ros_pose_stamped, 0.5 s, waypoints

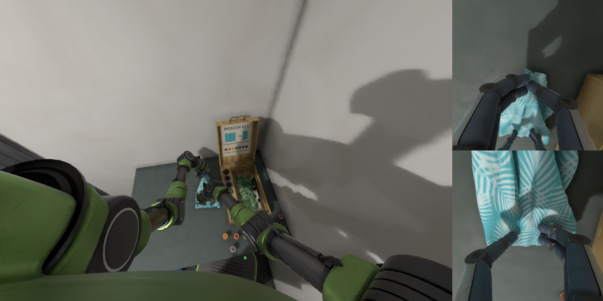R 367 202 20, 0 -1 -100, 37 -93 1, 33, tips 0 -25 146, 12 25 147, -12 24 147. L 536 275 47, 0 0 -100, 37 -93 0, 0, tips 0 8 144, 12 -5 144, -12 -6 145. Base. Camera 105 18 1016, 56 12 -82, 22 -98 0
right_pose: {position: {x: 0.3672, y: 0.2022, z: 0.0195}, orientation: {x: 0.982, y: 0.190, z: 0.000, w: 0.004}}
right_gripper: {position: 0.0327}
right_thumb: {thumb_x: 0.0000, thumb_y: -0.0252, thumb_z: 0.1455}
right_index: {index_x: 0.0115, index_y: 0.0248, index_z: 0.1465}
right_middle: {middle_x: -0.0115, middle_y: 0.0245, middle_z: 0.1468}
left_pose: {position: {x: 0.5358, y: 0.2755, z: 0.0472}, orientation: {x: -0.982, y: -0.191, z: 0.002, w: 0.001}}
left_gripper: {position: 0.0000}
left_thumb: {thumb_x: 0.0000, thumb_y: 0.0079, thumb_z: 0.1445}
left_index: {index_x: 0.0115, index_y: -0.0054, index_z: 0.1445}
left_middle: {middle_x: -0.0115, middle_y: -0.0059, middle_z: 0.1446}
base: {forward: 0.0000, left: 0.0000, turn_left: 0.000}

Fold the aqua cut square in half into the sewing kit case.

right_pose: {position: {x: 0.3675, y: 0.2024, z: 0.0157}, orientation: {x: 0.982, y: 0.190, z: 0.000, w: 0.004}}
right_gripper: {position: 0.0330}
right_thumb: {thumb_x: 0.0000, thumb_y: -0.0255, thumb_z: 0.1456}
right_index: {index_x: 0.0115, index_y: 0.0246, index_z: 0.1466}
right_middle: {middle_x: -0.0115, middle_y: 0.0243, middle_z: 0.1469}
left_pose: {position: {x: 0.5358, y: 0.2756, z: 0.0471}, orientation: {x: -0.982, y: -0.191, z: 0.002, w: 0.001}}
left_thumb: {thumb_x: 0.0000, thumb_y: 0.0064, thumb_z: 0.1438}
left_index: {index_x: 0.0115, index_y: -0.0041, index_z: 0.1436}
left_middle: {middle_x: -0.0115, middle_y: -0.0044, middle_z: 0.1437}
